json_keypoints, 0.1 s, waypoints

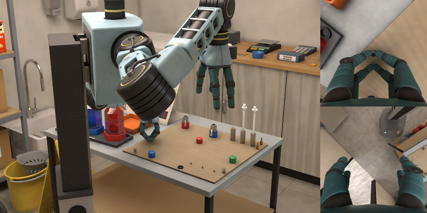R 242 -340 484, 0 0 -100, 0 100 0, 112, tips 19 -66 131, 19 66 131, -19 66 131, -19 -66 131. L 256 484 29, 1 9 -100, 99 -13 0, 6, tips 18 11 131, 19 -11 132, -19 -6 130, -19 6 130. Base. Camera -156 -1362 839, 23 92 -33, 97 -25 -1
{"right": {"points": [241.9, -340.0, 604.4, 241.7, -405.8, 484.4, 241.7, -274.1, 484.5], "thumb": [18.6, -65.9, 131.1], "index": [18.6, 65.7, 131.2], "middle": [-18.6, 65.7, 131.2], "ring": [-18.6, -65.7, 131.2]}, "left": {"points": [255.1, 473.3, 148.2, 269.2, 482.0, 28.6, 243.1, 485.4, 28.7], "thumb": [18.3, 11.1, 130.7], "index": [18.6, -11.4, 131.6], "middle": [-18.6, -5.8, 130.0], "ring": [-18.6, 5.9, 130.0]}, "base": [0.0, 0.0, 0.000]}

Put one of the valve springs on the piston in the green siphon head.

{"right": {"points": [241.7, -339.9, 604.5, 241.6, -405.8, 484.5, 241.6, -274.1, 484.5]}, "left": {"points": [253.1, 475.0, 166.5, 264.1, 484.2, 46.9, 244.3, 486.7, 47.0], "thumb": [18.3, 3.0, 127.2], "index": [18.6, 2.1, 125.7], "middle": [-18.6, 2.8, 125.7], "ring": [-18.6, -2.7, 125.6]}, "base": [0.2, 0.6, 0.000]}
